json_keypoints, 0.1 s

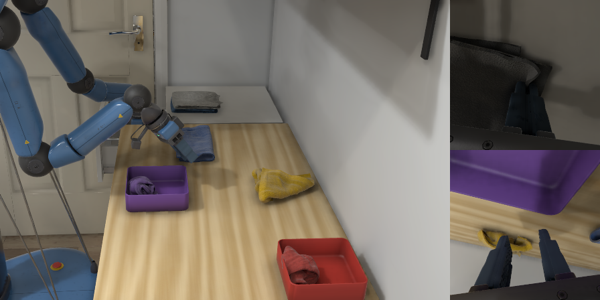R 551 -187 883, 62 -1 -78, -32 91 -26, 37. L 392 526 585, -2 -14 -99, 12 98 -14, 3. Base. Camera 453 -1630 1590, 13 89 -43, 99 -12 3
{"right": {"points": [476.8, -186.5, 977.1, 560.5, -213.2, 890.6, 542.4, -161.5, 875.7]}, "left": {"points": [393.9, 542.6, 703.5, 393.0, 536.7, 583.1, 390.2, 514.5, 586.4]}, "base": [0.0, 0.0, 0.000]}

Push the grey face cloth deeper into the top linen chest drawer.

{"right": {"points": [477.1, -186.0, 977.1, 560.7, -212.7, 890.5, 542.6, -161.1, 875.6]}, "left": {"points": [396.3, 556.5, 699.8, 396.7, 561.3, 576.2, 388.9, 503.4, 588.4]}}
